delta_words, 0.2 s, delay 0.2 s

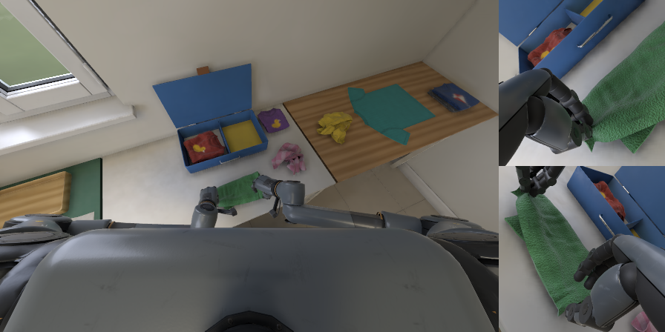R 52 712 230, -1 100 1, -74 -1 68, 30, tips 17 23 124, 26 70 124, 6 70 124, -15 70 121. L -148 718 195, -1 100 0, 25 0 -97, 0, tips 17 -41 123, 24 -53 124, 6 -53 125, -13 -47 121. Base. Head 0 63. Camera 775, 0 89 45, 100 0 0

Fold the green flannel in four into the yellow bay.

R right 1 up 5 near 2 ccw 18 close 1t500500500i500501500m500500500r500499500 L right 0t504472486i499516493m500510495r499499500
